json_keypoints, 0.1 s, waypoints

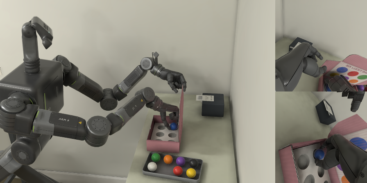R 610 165 838, 28 -16 -95, 74 67 10, 21, tips 15 23 125, 15 72 126, 6 45 63, -10 43 56, -22 42 51. L 632 271 976, 37 -78 -50, -90 -43 0, 12, tips 15 -28 124, 15 -66 126, 7 -43 74, -10 -40 66, -21 -39 59. Base. Camera 746 -1181 1727, -19 87 -46, 98 19 -5
{"right": {"points": [576.0, 184.7, 951.4, 594.7, 151.4, 835.9, 624.8, 178.4, 840.1], "thumb": [14.9, 22.6, 124.5], "index": [15.4, 71.6, 125.5], "middle": [6.4, 44.9, 62.6], "ring": [-10.3, 43.0, 55.9], "little": [-22.2, 42.1, 50.5]}, "left": {"points": [587.3, 364.9, 1035.4, 617.7, 263.9, 976.0, 646.7, 277.7, 976.0], "thumb": [14.8, -27.6, 124.2], "index": [15.0, -66.2, 125.8], "middle": [6.6, -43.3, 73.8], "ring": [-10.0, -40.1, 66.0], "little": [-21.5, -39.0, 59.1]}, "base": [0.0, 0.0, 0.000]}

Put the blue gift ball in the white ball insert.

{"right": {"points": [576.7, 183.4, 949.9, 592.1, 149.2, 833.7, 625.8, 179.8, 838.1], "thumb": [14.4, 18.5, 124.4], "index": [15.2, 75.4, 125.6], "middle": [6.4, 44.9, 62.5], "ring": [-9.7, 41.7, 56.5], "little": [-21.8, 42.1, 50.4]}, "left": {"points": [587.1, 365.3, 1034.8, 616.8, 264.5, 974.8, 646.0, 278.2, 974.8], "thumb": [14.4, -26.9, 124.7], "index": [14.7, -66.3, 125.8], "middle": [6.5, -43.6, 73.1], "ring": [-10.0, -40.3, 66.2], "little": [-21.5, -38.9, 59.6]}, "base": [-0.1, -0.1, 0.000]}
